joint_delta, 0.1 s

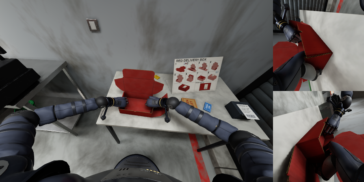R joints 38 40 -64 101 53 -37 -46, 526 -79 34, 52 2 -86, 4 100 5, 1, tips 13 32 109, 20 49 107, 6 46 61, -10 43 56, -22 42 51. L joints 50 50 -83 102 47 -24 -45, 537 144 23, 67 5 -75, 4 99 11, 4, tips 14 -40 123, 20 -59 123, 5 -59 123, -13 -59 121, -27 -63 109. Torso joints 738. Base. Camera 123 3 647, 66 4 -75, 6 -100 0

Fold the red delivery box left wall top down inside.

R517510510531507469519502t500499499i500501500m500500501r500500500l500500500 L468497503476460550492496t505467482i500512495m500505498r501503499l500499500 T499 B500500500
